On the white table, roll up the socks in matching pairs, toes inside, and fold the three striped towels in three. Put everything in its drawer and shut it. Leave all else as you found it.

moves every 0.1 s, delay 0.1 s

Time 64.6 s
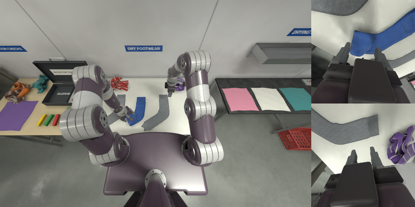C560 R524675376500600500505500600042e531565332 L443695334513599511576483562075e438569319 E500560

hold
hold
L496509494499505501487
L493518489498510502485
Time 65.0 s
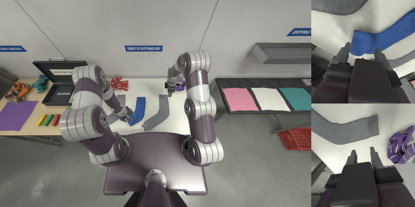C560 R524675376500600500505500600042e531565332 L443696333513599510578484560062e437570319 E500560

L494520491498508502500
L498517496499503502500
L501514499
L502512500500500501500
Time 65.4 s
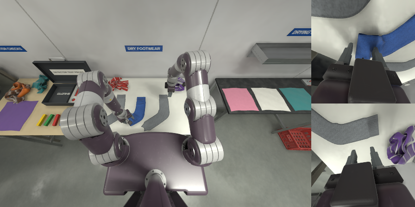C560 R524675376500600500505500600042e532565332 L441704331511599507583487555060e437578319 E500560

L502507499
L501502499500500500497
hold
hold
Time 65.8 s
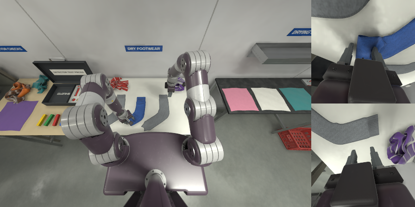C560 R524675376500600500505500600042e531565332 L441706331510599507583487555057e437580320 E500560

hold
hold
L502500500501500499493
L503500501502500498485e498501503
L503500501502500497500
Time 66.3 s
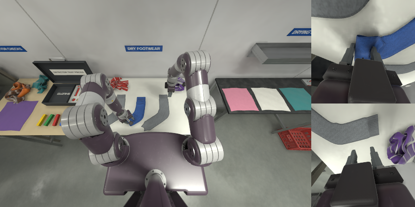C560 R524676376500600500505500600042e531565332 L442706331511599508583486555042e437580320 E500560

L503500501502500497490
L503500500501500498490
L503499501502500497490
L503500501503500495500
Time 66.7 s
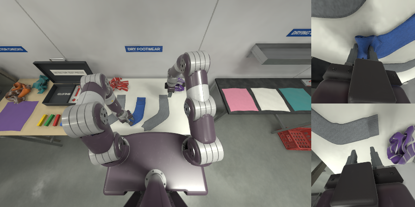C560 R524676376500600500505500600042e531565332 L443707332515598510582482554023e436581321 E500560

L502499501504500494490
L502499500505500493490
L502500500505500493493
L502499500505500493493
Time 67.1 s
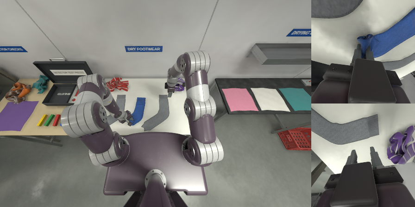C560 R524676376500600500505500600042e531565332 L444706332524596516580472553012e431582320 E500560

L502499500505500493494
L502499500503500495494
L501499500501500498494
hold
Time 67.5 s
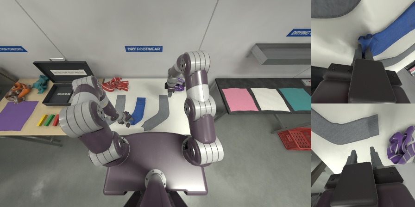C560 R525676376500600500505500600042e532565332 L444706333531593520577463551011e427584320 E500560

hold
hold
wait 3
L497496497498500504500
L493492494495500508500
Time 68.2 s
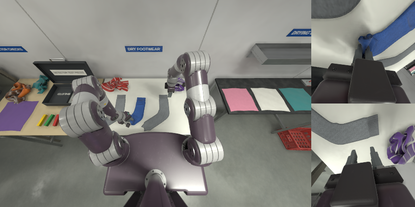C560 R524676376500600500505500600042e531565332 L444706333531593520578464551011e428583319 E500560

L491490493494500510500
L491490493493500510500
L493490492492498511500
L493490492491496513500
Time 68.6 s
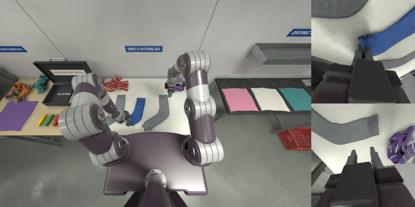C560 R524676376500600500505500600042e531565332 L440702330517598511581479554011e433576318 E500560

L494490492490495513500
L494490493490494513500
L496493494490494513500
L497495496490495513500
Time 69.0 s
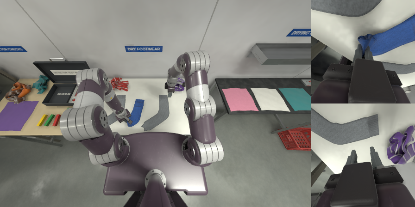C560 R524676376500600500505500600042e531565332 L437698327498600498578502562011e441572320 E500560

L499498497489497514500
L500499499489499514500
L502500501489500514500e525511515
L504499502489500513500
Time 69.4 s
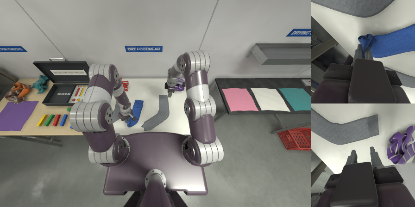C560 R524676376500600500505500600042e531565332 L437697327479596482573527562011e451574327 E500560

L506499503489500513500
L506500504490500513500
L504500502493500508500
hold
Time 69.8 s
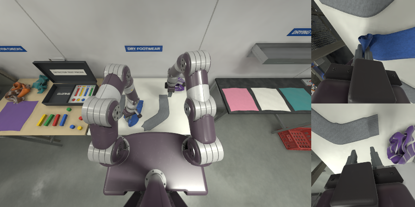C560 R524676376500600500505500600042e531565332 L439697328463587468566549557010e459579332 E500560

hold
hold
L500500499500500501500
hold
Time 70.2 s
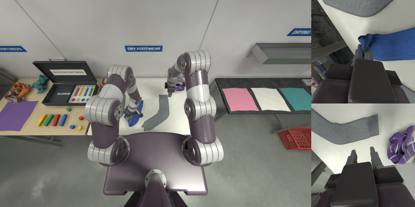C560 R524676376500600500505500600042e531565332 L439697328462587467566550556010e460580332 E500560

hold
hold
hold
hold
hold
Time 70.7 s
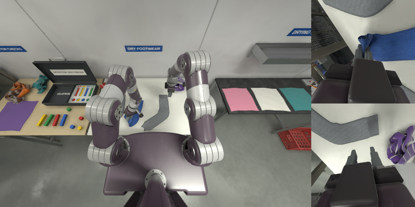C560 R524676376500600500505500600042e531565332 L439697328462586467566550556010e460580332 E500560

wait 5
L502500503496497505500
L504502506492494509500
L506505506489493511500
L506507506489493512500
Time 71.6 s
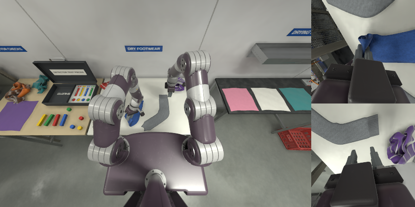C560 R524676376500600500505500600042e531565332 L441698330457580459558560555010e463587336 E500560

L506510506489496512500
L505511505490499511500
L503508501493500507500
L501503499
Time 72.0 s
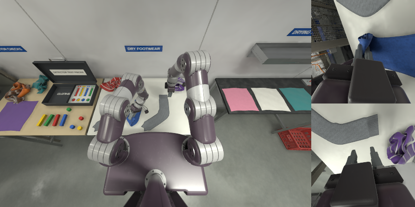C560 R524676376500600500505500600042e531565332 L443702333448565445545576547010e468602339 E500560

hold
hold
hold
hold
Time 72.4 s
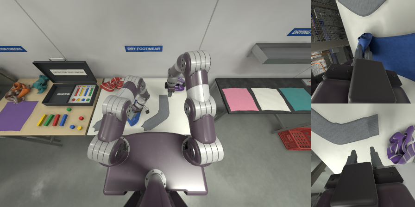C560 R524676376500600500505500600042e531565332 L443702333447564444544577546010e468602339 E500560

hold
L499499499
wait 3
L498499497500500500510
L497498496500500500518
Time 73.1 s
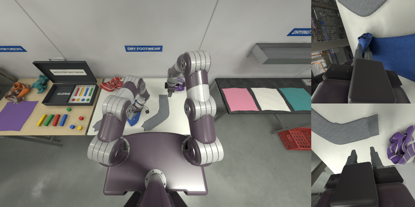C560 R524676376500600500505500600042e531565332 L443702333447564444544577546010e467602339 E500560

L497496496
L500494499501500499508
L506484506504500497500
L513476513507500494506
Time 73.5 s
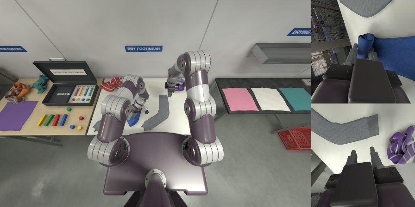C560 R524676376500600500505500600042e531565332 L442699332448565445545576547035e467597338 E500560

L511478511509500491500
L506486505510500490507
L502492501511499490500
L501494500511500490506
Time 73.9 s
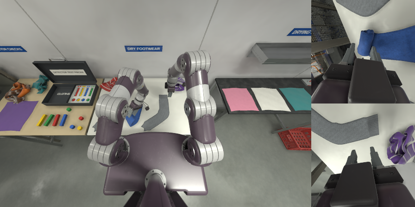C560 R524676376500600500505500600042e531565332 L446692336458580456555560558048e464583335 E500560

L501495500511500489500
L501495500510500489506
L500496500510500490500
L500498499511500490505
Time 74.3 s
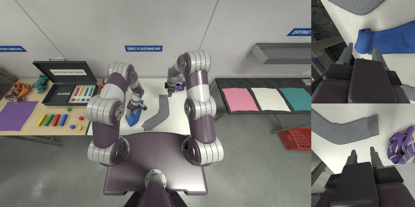C560 R524676376500600500505500600042e531565332 L446691337470590468562544565060e459573330 E500560

L500499498511500490500
L499499498511500489505
L498500497511500489500
L497502496511500489505
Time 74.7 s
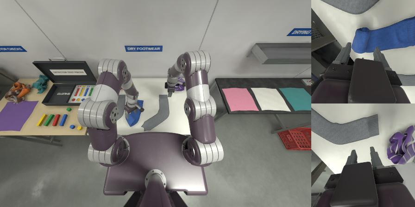C560 R524676376500600500505500600042e531565332 L446690336484597484567523570070e453568326 E500560

L496503495511500489500
L495504493511500490505
L494505493511499490500
L495505493510499490500e475503503
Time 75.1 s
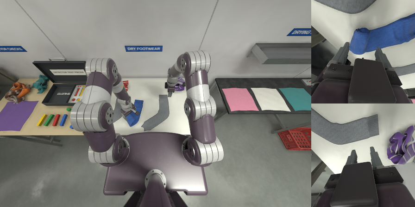C560 R524676376500600500505500600042e531565332 L444692335499600500569501572080e444566325 E500560

L497503495507500493500
hold
hold
hold
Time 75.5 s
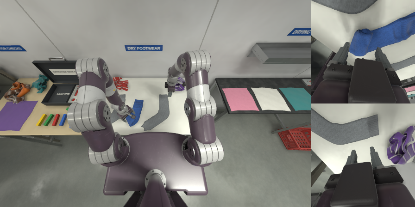C560 R525675376500600500505500600042e532564332 L443693333507599508569489572080e440566325 E500560

hold
hold
L495500500499504506495
L492501501498507511490
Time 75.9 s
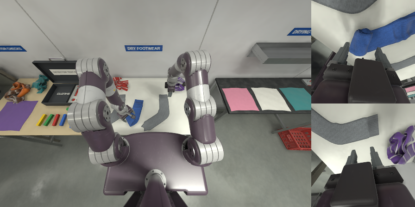C560 R524675376500600500505500600042e532564332 L443693333506600507569490572078e441567323 E500560

Re500501502 L494501500497509513500e519513454
Re500499501 L495501498497509513495e517515464
Re499500501 L494502500502506511500e511513472
Re501501501 L496503500507502507495e506512471
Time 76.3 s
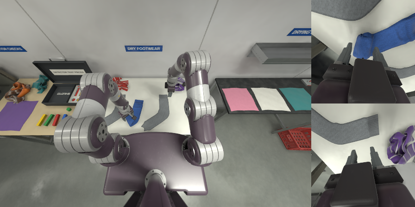C560 R524675376500600500505500600042e531565333 L439695334489599504578506563065e447573308 E500560

L497504499509500504500e504508477
L498503498509500503500e503505488
L500503497507501502500e503502498
L501502498504501501500e502501504
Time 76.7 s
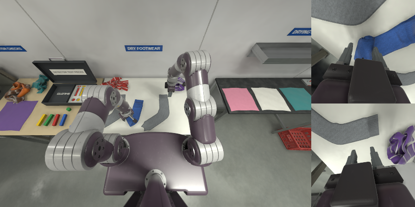C560 R524675376500600500505500600042e531564332 L438696334483597516578503562060e448575301 E500560

Re500500501 L501501499e501498511
Re499501500 Le501496514
Re500501500 Le501496515
Re501500500 Le501497516
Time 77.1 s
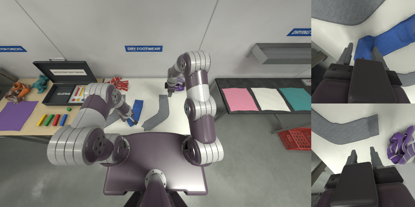C560 R524676376500600500505500600042e531565332 L438697334483597519579502562060e449574306 E500560

Re501500500 Le501497518
Re500500500 Le501497520
Re501501501 L500500499500500500497e500498522
L499503499502499498500e497502512
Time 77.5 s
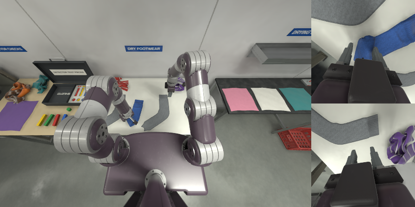C560 R524676376500600500505500600042e531565332 L439697334483597519579502562058e449573314 E500560

Re500502500 L499507498504499496500e492508496
Re500501501 L499509497505500494500e489511487
Re500499501 L499510497505500494496e489513487
Re500500501 L499513497505500494500e488515493
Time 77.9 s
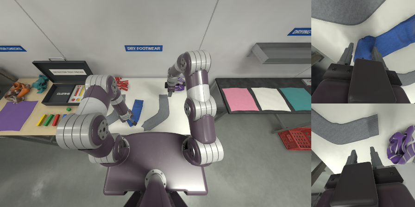C560 R524675376500600500505500600042e531565332 L438700333489596524578494562053e445577311 E500560

L499514499505500494500e488515502
L500509499504500496500
hold
hold
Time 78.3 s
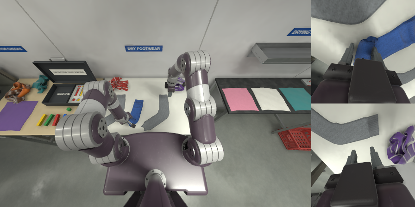C560 R524675376500600500505500600042e531565332 L438704333496595530577484562053e441580311 E500560

L500502498
L500502499499500500493
L501502499500500499500
L502502500501500499492
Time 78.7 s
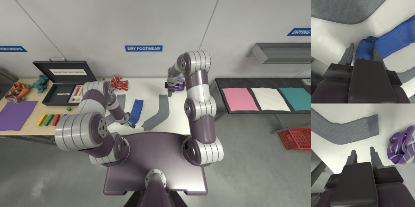C560 R524675377500600500505500600042e531565332 L438704334496595530577483562047e441581311 E500560

L502502500501501499500
L502502500501501498492
L502502500501500498500
L502502500501500498490
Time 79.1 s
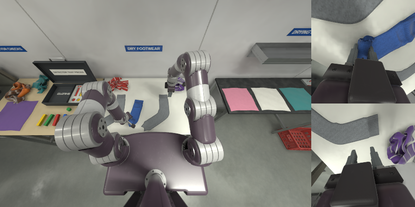C560 R524675376500600500505500600042e531565332 L439704334500594533577479561031e440581311 E500560

L501502500502500498500
L500502499503500497490
L501502499504500495490
L501502499504500495492
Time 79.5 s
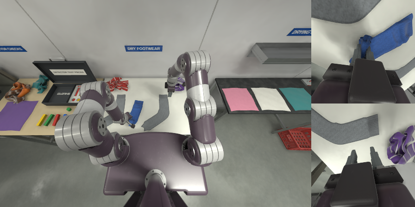C560 R524675376500600500505500600042e531565332 L439704335504593537575472560016e437582311 E500560

L500502499504500495492
L500502499504500495494
L501501499502500497494
L501501498501501499494
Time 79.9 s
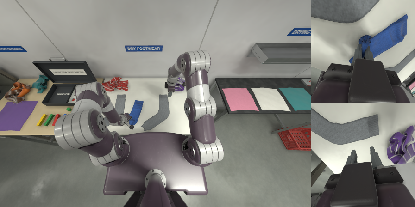C560 R524675376500600500505500600042e531565332 L440704335512590543572463558012e433583311 E500560

hold
hold
L499497497496497505500
L499493495492494510500
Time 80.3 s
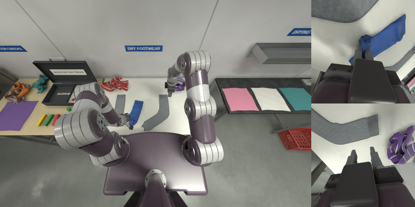C560 R524675376500600500505500600042e532565332 L440704335512590543573463558012e434582310 E500560

L500491495490493512500
L500490496490493511500
L500491497490493510500
L501492498490492509500
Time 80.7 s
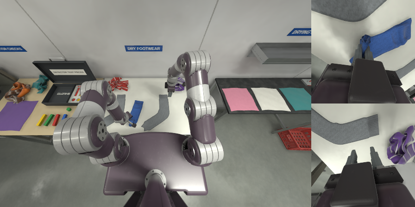C560 R524675376500600500505500600042e531565332 L439700333494595530570483569012e445576310 E500560

L502493498489492508500
L503494498489492508500
L503495499490493509500
L503496499490493509500
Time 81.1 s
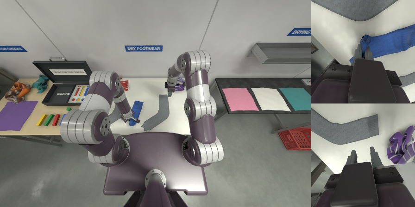C560 R524675376500600500505500600042e531565332 L440697333478597512562504578011e454572322 E500560

L503497498490492509500
L502498498490492509500
L502500499489492508500
L503501501489492507500
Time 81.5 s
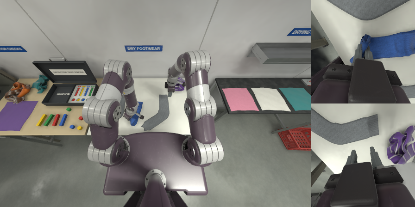C560 R524675376500600500505500600042e531564332 L441696332467594497553521582011e462573334 E500560

L503501502489492506500
L504501503488493506500
L505501504488492506500
L506501504488492506500
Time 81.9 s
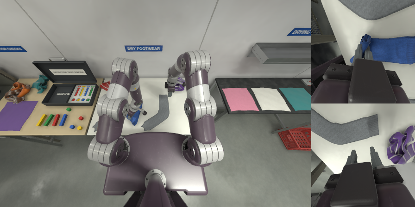C560 R524675376500600500505500600042e531564332 L443697334460589477541540582011e465578338 E500560

L505501505488492505500
L504502505488493506500
L503503505487495506500
L503505505485498506500
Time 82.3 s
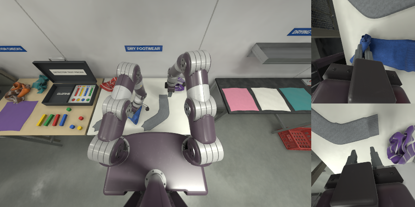C560 R524675376500600500505500600042e531564332 L445698336457579457528557577011e466588341 E500560

L502507506483500506500
L501507505484500506500
L501505503490500504500
L500502500
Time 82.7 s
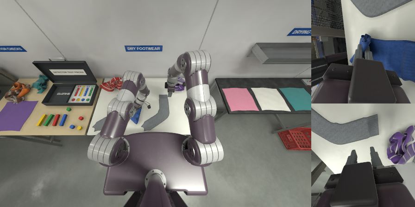C560 R524675376500600500505500600042e531564331 L447700339452564440522575562011e468603343 E500560

hold
hold
hold
hold
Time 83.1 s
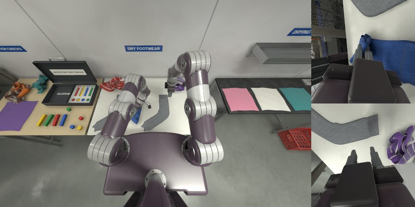C560 R524675376500600500505500600042e531564332 L447701339451563440522576562011e468603344 E500560

L499499499500500500510
L499498496500500500505
L498497494500500500509
L498496495
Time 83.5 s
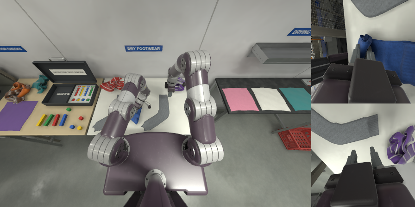C560 R524675376500600500505500600042e531564331 L446700338451563440522576562017e468602343 E500560

L501493499501500500507
L508485509505500499500
L515478517509500497506
L512480513512500496500
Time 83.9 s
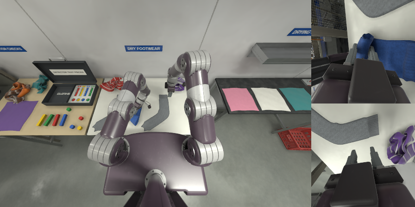C560 R524675376500600500505500600042e531564332 L448696340452567443523572565042e469595342 E500560

L504487505513500495506
L499491499513500495500
L498492498513500495506
L498494499513500495500
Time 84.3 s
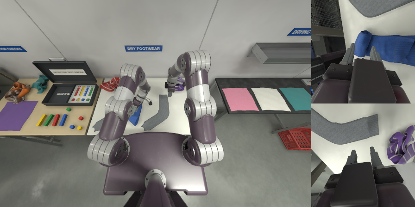C560 R524675376500600500505500600042e531564332 L450691343457579457528557577054e468581339 E500560

L498495499513500495506
L497496498513500495500
L497497498513500495506
L498498498514500496500
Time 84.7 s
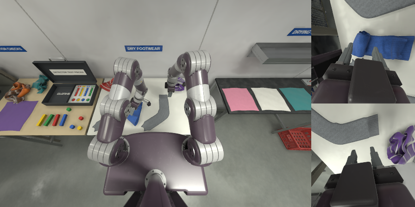C560 R524675376500600500505500600042e531565332 L449689343463589474531539587066e465572335 E500560

L498499497514500496506
L497501495513500495500
L497502495513500495507
L497503493513499495500
